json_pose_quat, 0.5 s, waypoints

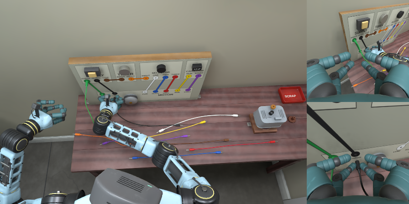R 606 104 941, 87 -16 -47, -17 -98 1, 25, tips 19 -21 109, 19 21 110, -19 12 132, -19 -11 133. L 470 290 1139, 79 -45 -42, -49 -87 0, 25, tips 19 20 109, 19 -21 109, -19 -17 131, -19 17 131. Base. Camera 25 -70 1996, 46 -2 -89, -5 -100 0
{"right": {"position": [0.606, 0.104, 0.941], "rotation": [0.048, 0.854, -0.073, 0.513], "gripper": 0.025, "thumb": [0.019, -0.021, 0.109], "index": [0.019, 0.021, 0.110], "middle": [-0.019, 0.012, 0.132], "ring": [-0.019, -0.011, 0.133]}, "left": {"position": [0.470, 0.290, 1.139], "rotation": [0.137, 0.815, -0.215, 0.521], "gripper": 0.025, "thumb": [0.019, 0.020, 0.109], "index": [0.019, -0.021, 0.109], "middle": [-0.019, -0.017, 0.131], "ring": [-0.019, 0.017, 0.131]}, "base": [0.000, 0.000, 0.000]}

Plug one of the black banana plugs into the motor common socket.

{"right": {"position": [0.617, 0.104, 0.941], "rotation": [0.048, 0.854, -0.074, 0.512], "index": [0.019, 0.020, 0.110], "middle": [-0.019, -0.001, 0.127], "ring": [-0.019, 0.003, 0.127]}}
